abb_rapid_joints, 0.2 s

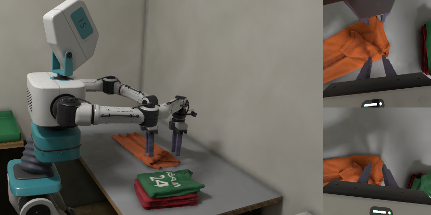R joints 87 12 -86 50 85 -91 -134, 605 -125 69, -1 -1 -100, -15 -99 1, 39. L joints 91 -4 -95 69 90 -84 63, 477 -88 67, 6 -2 -100, -19 -98 1, 38. Torso joints 319. Base. Camera -210 -1460 725, 45 85 -27, 89 -45 8
T_ROB_R: MoveAbsJ [86.7,12.2,-86.1,49.5,85.2,-91.2,-134.0], vmax, fine, tool0;
T_ROB_R: g_MoveTo 39.1;
T_ROB_L: MoveAbsJ [91.2,-4.5,-95.3,69.1,90.1,-83.5,62.9], vmax, fine, tool0;
T_ROB_L: g_MoveTo 37.8;
Set_torso [319.4];
Set_base [0.0,0.0,0.0];

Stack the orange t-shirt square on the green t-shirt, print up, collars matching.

T_ROB_R: MoveAbsJ [86.2,11.7,-86.0,48.5,84.8,-90.3,-139.5], vmax, fine, tool0;
T_ROB_L: MoveAbsJ [90.9,-8.7,-95.7,66.3,88.9,-83.6,70.8], vmax, fine, tool0;
T_ROB_L: g_MoveTo 40.8;
Set_base [0.0,0.1,0.0];
